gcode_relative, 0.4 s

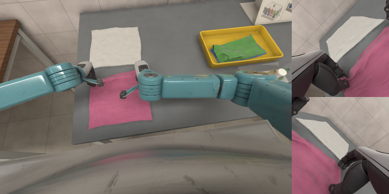R 446 -36 22, 20 0 -98, 98 -1 20, 54, tips 14 14 124, 21 83 125, 4 83 126. L 461 167 21, 0 0 -100, -100 1 0, 0, tips 15 -29 124, 20 -44 123, 5 -41 122. Base. Head -9 66. Camera 118 -9 544, 40 -6 -91, -15 -99 0

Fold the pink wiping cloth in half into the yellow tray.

T1 G91 G1 X-14.7 Y3.4 Z0.1 A0.0 B0.0 C0.0 S62.4
T1 M100 (thumb) 1.0 -4.9 0.1
T2 G91 G1 X-11.4 Y4.0 Z0.9
